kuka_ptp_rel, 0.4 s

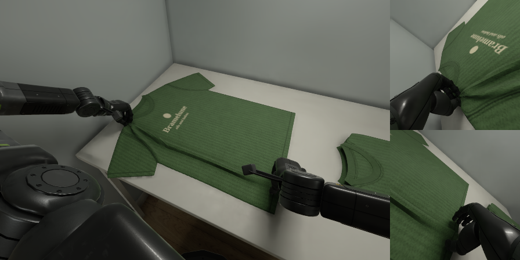R joints 85 18 -108 114 33 -77 99, 424 24 28, 6 1 -100, 98 19 6, 47, tips 15 16 125, 21 78 125, 4 78 126, -13 78 121, -28 81 109. L joints 45 105 -81 99 67 -15 29, 322 621 17, -1 10 -99, -98 -20 -2, 0, tips 17 -42 123, 24 -57 125, 3 -58 125, -13 -51 121, -28 -53 110. Torso joints 274. Base. Head 37 46. Camera 82 52 562, 52 42 -75, 60 -80 -3

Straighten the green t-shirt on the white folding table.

R: PTP_REL {A1 -0.80, A2 -0.11, A3 -0.39, A4 -0.71, A5 -0.90, A6 0.47, A7 0.07}
R: GRIP(47.6)
